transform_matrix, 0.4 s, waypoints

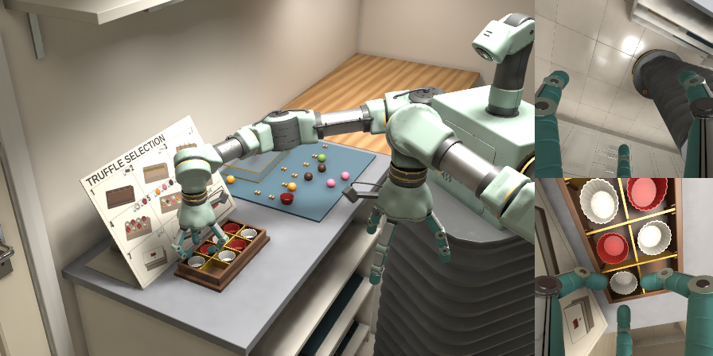R 642 -270 910, 0 0 -100, 12 99 0, 44, tips 0 -30 132, 26 15 133, -26 15 133. L 410 194 1158, 0 0 -100, 0 -100 0, 142, tips 0 82 147, 71 -41 147, -71 -41 147. Base. Camera 946 860 1786, -34 -79 -50, -92 40 0
right matrix: -0.992 0.124 -0.001 0.642 0.124 0.992 -0.001 -0.270 0.001 -0.001 -1.000 0.910; gripper: 0.044; thumb: 0.000 -0.030 0.132; index: 0.026 0.015 0.133; middle: -0.026 0.015 0.133
left matrix: 1.000 0.000 -0.003 0.410 0.000 -1.000 -0.001 0.194 -0.003 0.001 -1.000 1.158; gripper: 0.142; thumb: 0.000 0.082 0.147; index: 0.071 -0.041 0.147; middle: -0.071 -0.041 0.147
base: 0.000 0.000 0.000

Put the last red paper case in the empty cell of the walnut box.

right matrix: -1.000 0.017 -0.004 0.508 0.017 1.000 0.000 -0.348 0.004 0.000 -1.000 0.931; gripper: 0.047; thumb: 0.000 -0.031 0.132; index: 0.027 0.016 0.133; middle: -0.028 0.016 0.132
left matrix: 1.000 0.000 -0.003 0.409 0.000 -1.000 0.000 0.193 -0.003 0.000 -1.000 1.159
